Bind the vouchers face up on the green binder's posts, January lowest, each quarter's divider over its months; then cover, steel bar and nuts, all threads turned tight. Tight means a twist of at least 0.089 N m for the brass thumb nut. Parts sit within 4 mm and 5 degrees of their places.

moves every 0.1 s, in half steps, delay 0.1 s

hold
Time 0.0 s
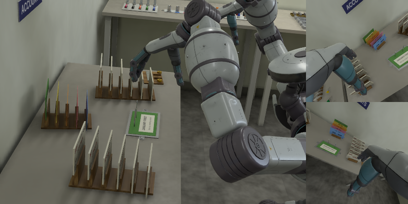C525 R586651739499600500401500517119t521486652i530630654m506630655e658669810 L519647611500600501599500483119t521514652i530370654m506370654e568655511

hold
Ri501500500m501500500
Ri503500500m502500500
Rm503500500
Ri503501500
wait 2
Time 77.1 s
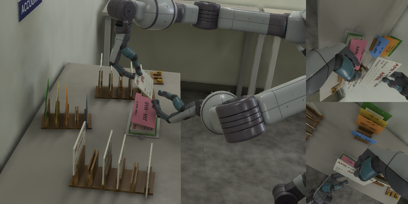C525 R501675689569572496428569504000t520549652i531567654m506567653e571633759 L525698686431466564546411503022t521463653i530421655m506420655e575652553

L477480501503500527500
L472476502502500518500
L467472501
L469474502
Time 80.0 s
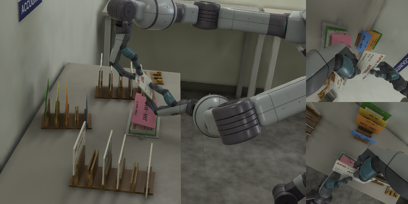C525 R501675689569572496428569505003t520545653i533568655m507569654e571633759 L516690686437452561564423505000t522452653i532434655m506432654e574654556

R490490500t500500499i500501500 L507506500
R481482499500500503500t500496500i500506500m499505500 L511510498502500494500
R476478495500500510500t501495500i500508500m501507500 L514516498501500486500e500492497
R475478490500498520500i500506500m502506501 L514516498499500477500e497478493
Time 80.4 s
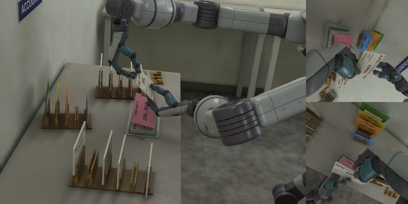C525 R497672688567574496426567505010t520542652i533573654m506573654e570631757 L518692686434454560560420505000t522452653i532434655m506432654e574654555

R478480486503500530500t501498501m502502501 L513514499498502469500
R480484480503500537500t501499501 L510514500497502463500
R481486479504500540500m501499500 L510514500498502462500
R481488479501500540500 L508514499498502462500
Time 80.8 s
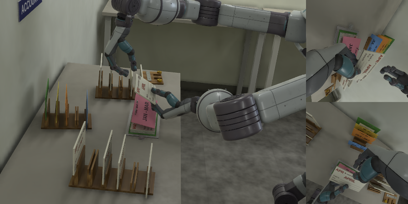C525 R492669685549587498413549505015t521540653i533575654m508576655e572629761 L520696686427471561540408505000t522452653i532434655m506432654e574648554

R482490480501500540500e514490532 L507514497496502460500
R484490478501500540500 L506512499498502459500
R482488480504500540500 L507512500498502459500
R481490479504502540500 L506512499498502462500
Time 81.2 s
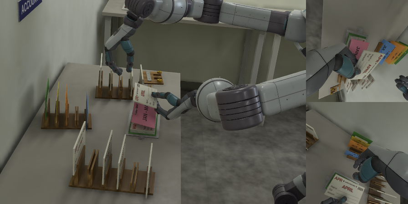C525 R487667681523597499403523506015t521540653i533575654m509575654e574627766 L521700686422493562513401505000t522452653i532434655m506432654e573639552

R482492477501500540500 L506512499497502463500
R484494478502500538500 L503510500498502472500
R484492481500500537500 L502506501498502482500
R487494483502500531500 L502504501498502489500
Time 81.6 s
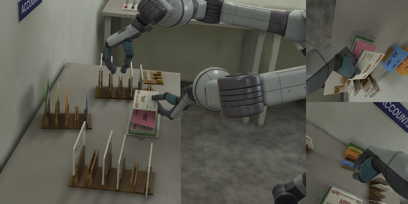C525 R483665677497600500400497506015t521540653i533575654m509575654e575628769 L522702686423508563494400505000t522452653i532434655m506432654e573631552

R489496487501500523500e504500508
R494498491501500513500
R497498498
hold
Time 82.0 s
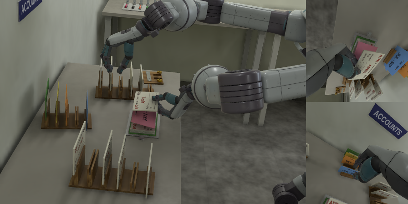C525 R481665675486599501401486506015t521540653i533575654m509575654e576628770 L522703686424510564491401506000t522452653i532434655m506432654e572629552

hold
hold
L497504500501500496500
L497506500499500492500
L496510502498498489500
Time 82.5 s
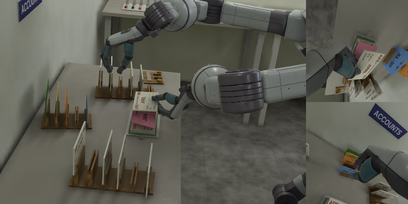C525 R481665675486599501401486506015t521540653i533575654m509575654e576628770 L522703686424512564490401506000t522452653i532434655m506432654e572629553

L496514502498498489500
L496518502e495494511
L499518502
L500516500t506464483
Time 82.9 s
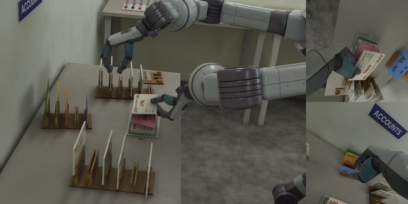C525 R481665675486599501401486506015t521540653i533575654m509575654e576628770 L521706686424517563484402506000t522452653i532434655m506432654e571628555

L500514500
hold
hold
hold
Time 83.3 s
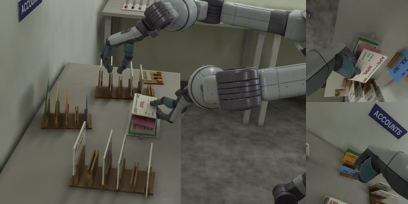C525 R481665675486599501401486506015t521540653i533575654m509575654e576628770 L521708686424516563484401506000t522452653i532434655m506432654e571629555

L500500503
L499500504
L498500506
L496500502
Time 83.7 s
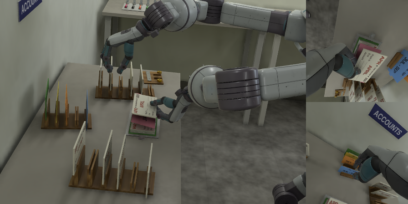C525 R481665675486599501401486506015t521540653i533575654m509575654e576628770 L521708687424516563484402506000t523452653i532434655m506432654e571629556

hold
L498500496
L499500494
L502500494
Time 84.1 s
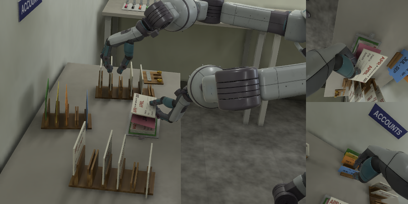C525 R481665675486599501401486506015t521540653i533575654m509575654e576628770 L521708687424516563484402506000t523452653i532434655m506432654e571629555

hold
L506502499
L504502501i497526487
L505500504
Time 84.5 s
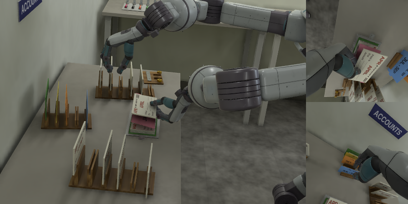C525 R481665675486599501401486506015t521540653i533575654m509575654e576628770 L522709686424516563484402506000t522452653i531434655m506432654e571629555

L501498506
L501500506
L498500503
L497500500
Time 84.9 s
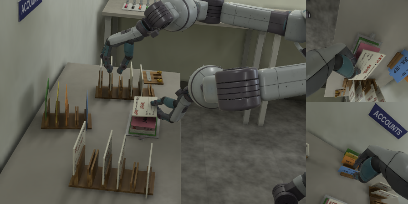C525 R481665675486599501401486506015t521540653i533575654m509575654e576628770 L522708687424517563484402507000t522452653i530433655m506433654e571629555

hold
L498500496
hold
hold
